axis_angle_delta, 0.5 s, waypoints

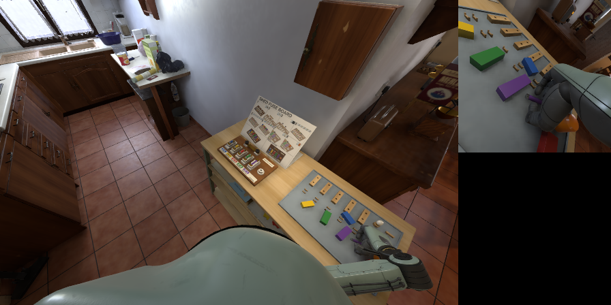R 418 -479 826, 0 0 -100, 95 -30 0, 11, tips 22 35 129, 23 78 130, 7 52 89, -13 49 79. Base. Camera 104 24 1614, 62 21 -76, 32 -95 0

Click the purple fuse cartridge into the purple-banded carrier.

position: 0.0 0.0 -0.2; rotation: -0.92 -0.38 0.11 0.1; gripper: 0.4; thumb: 0.0 0.5 0.0; index: 0.1 -0.4 0.1; middle: 0.0 0.0 0.0; ring: 0.0 0.0 0.0
